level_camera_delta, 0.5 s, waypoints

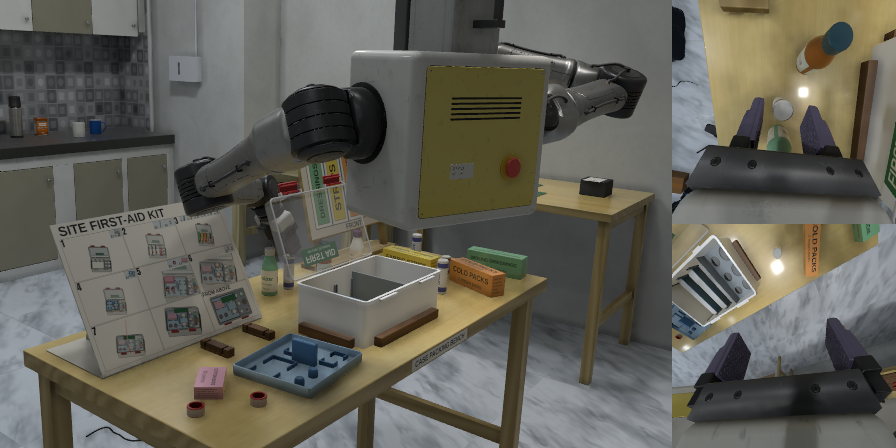R 334 150 1696, 0 100 0, 83 0 55, 94. L -110 471 1732, 37 87 33, 67 0 -74, 47. Base. Camera 588, 1 23 97, 100 -3 0

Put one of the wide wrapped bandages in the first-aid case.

R500500500 L512525509500500500495 B500500500
